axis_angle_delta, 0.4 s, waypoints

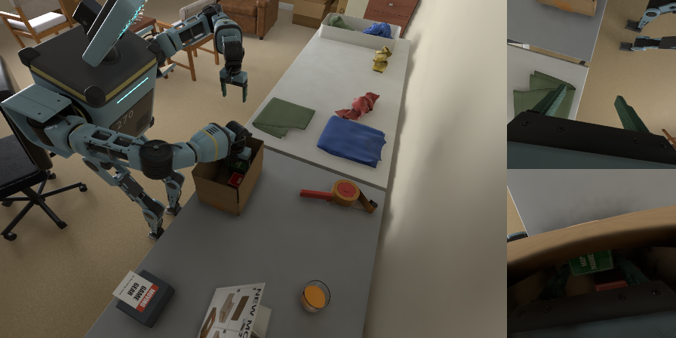R 530 54 52, 1 1 -100, 100 0 1, 84. L 414 298 232, 0 0 -100, -100 4 0, 89. Base. Camera 820 -583 905, -20 60 -78, 93 35 3

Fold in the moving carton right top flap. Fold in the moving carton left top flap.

right position: 0.0 0.2 9.5
